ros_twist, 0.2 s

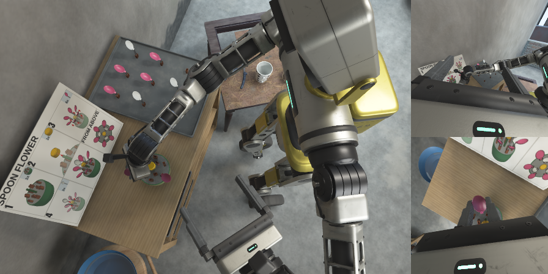R 577 77 158, 39 11 -92, 27 -96 0, 27. L 332 234 578, 43 -89 -16, -90 -40 -19, 110. Base. Camera 356 283 1113, -4 -29 -96, -99 12 0

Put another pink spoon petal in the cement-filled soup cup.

right_twist: {linear: {x: -0.005, y: -0.003, z: -0.033}, angular: {x: 0.04, y: -0.01, z: 0.00}}
right_gripper: {position: 0.017}
left_twist: {linear: {x: 0.000, y: 0.000, z: 0.000}, angular: {x: 0.00, y: 0.00, z: 0.00}}
left_gripper: {position: 0.110}
cmd_vel: {linear: {x: 0.000, y: 0.000}, angular: {z: 0.00}}
